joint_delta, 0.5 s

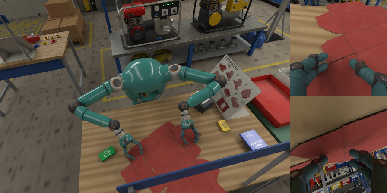R joints 91 89 -65 125 48 -35 -20, 595 -180 826, 69 43 -58, -34 90 27, 43, tips 0 -31 146, 12 29 147, -12 29 147. L joints 116 77 -87 130 -142 72 5, 593 180 824, 76 -1 -65, 0 -100 2, 44, tips 0 31 146, 12 -30 147, -12 -30 147. Torso joints 305. Base. Camera 1024 -137 1812, -67 8 -73, 21 98 -8

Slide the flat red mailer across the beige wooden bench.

R511508502506525494490522t500485499i500512500m500512500 L504504504506511505499520t500512500i500488500m500485500 B500500500
